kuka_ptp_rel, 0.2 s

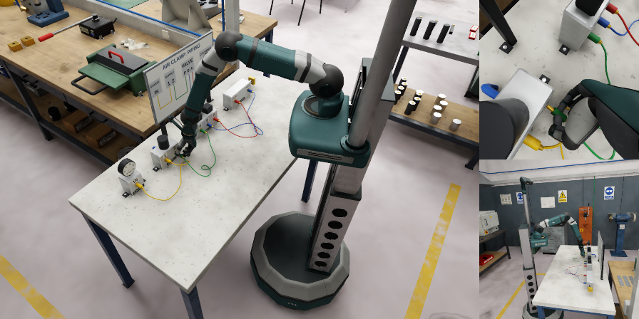R joints -5 66 92 13 125, 617 67 33, 42 53 -74, -31 -68 -67, 1, tips 17 35 105, 19 57 108, 7 45 63. Torso joints 840. Base. Camera 106 1005 1105, 17 -67 -72, -97 -24 0

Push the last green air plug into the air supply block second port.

PTP_REL {A1 0.38, A2 0.34, A3 -1.84, A4 2.13, A5 0.54}
GRIP(0.0)
